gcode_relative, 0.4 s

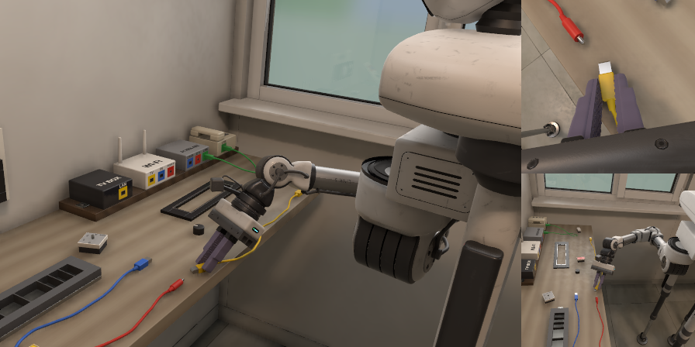R 588 0 16, 23 62 -74, 93 -36 -1, 14. Base. Camera 78 659 519, 49 -80 -35, -83 -55 8

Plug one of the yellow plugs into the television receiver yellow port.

G91 G1 X3.1 Y-29.5 Z39.9 A-1.1 B0.3 C3.4 S0.2
